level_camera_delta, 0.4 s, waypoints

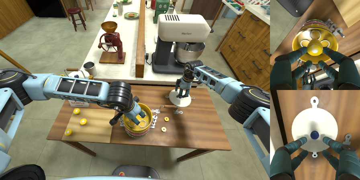R 297 620 447, 0 100 0, -5 0 -100, 36, tips 18 -26 131, 19 26 131, -19 26 131, -19 -26 131. L -1 494 235, 21 96 19, -68 0 74, 32, tips 19 24 131, 19 -25 131, -19 -14 129, -19 15 129. Base. Head 4 53. Camera 682, 0 80 60, 100 0 0

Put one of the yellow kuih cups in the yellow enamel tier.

R500500501502500500499i500500500m500500500r500500500 L499511500500501500485t500493498i500511497m500500500r500500500 B500501501 E500500
